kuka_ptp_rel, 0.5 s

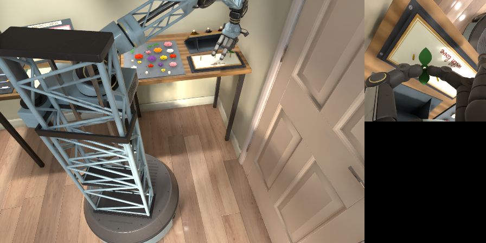R joints 54 68 30 61 -31 64 -168, 706 -545 876, -7 6 -100, -80 59 9, 8, tips 0 -18 158, 30 114 166, 0 14 160, -30 114 166. Torso joints 562. Camera -615 -398 1691, 65 7 -75, 11 -99 0

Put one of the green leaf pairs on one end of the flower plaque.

PTP_REL {A1 -1.33, A2 3.68, A3 -0.24, A4 -6.91, A5 0.13, A6 2.53, A7 -1.52}
GRIP(0.0)
